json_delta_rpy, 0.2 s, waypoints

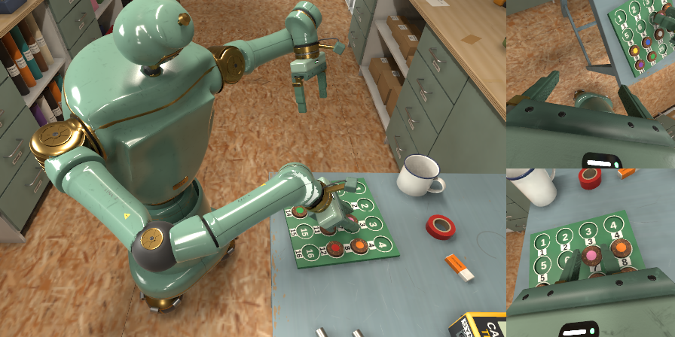R 653 140 43, 47 53 -70, 75 -66 0, 37. L 392 336 152, 36 -11 -92, 8 -99 15, 110. Camera 792 -361 709, -46 51 -73, 74 67 0

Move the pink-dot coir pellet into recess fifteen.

{"right": {"position": {"x": -20.6, "y": -24.1, "z": 9.3}, "rotation": {"roll": 0.0, "pitch": 0.1, "yaw": -0.5}, "grip": 0.30}, "left": {"position": {"x": -0.1, "y": -0.5, "z": 0.2}}}
